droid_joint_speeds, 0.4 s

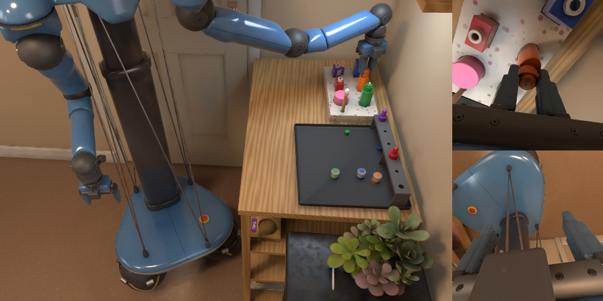R joints 8 -42 128 0 -94 12, 147 -225 727, -14 2 -99, -35 -94 3, 94. L joints 83 56 48 0 -104 -92, 160 847 946, -1 0 -100, 16 99 0, 27. Torso joints 637. Base. Camera 1098 -107 1821, -65 25 -72, 40 91 -5

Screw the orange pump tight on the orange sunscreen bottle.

[0.00, 0.00, 0.00, 0.00, 0.00, 0.00, 0.00, 0.00, 0.00, 0.00, 0.00, 0.00, -2.25, 0.56, 0.000, 0.000, 0.000, 0.000]
